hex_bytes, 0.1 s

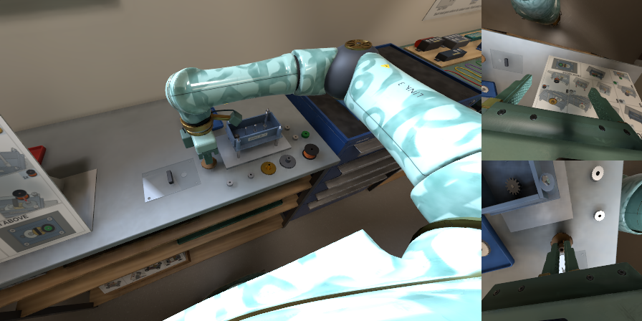R -93 413 297, 1 100 0, 37 0 -93, 11. L -422 173 88, 1 100 0, -94 1 -35, 110. Base. Head -21 55. Camera 1278, 0 82 57, 100 0 0

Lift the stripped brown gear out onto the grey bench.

802800839800800800EF6800800800800800800000800800800800800
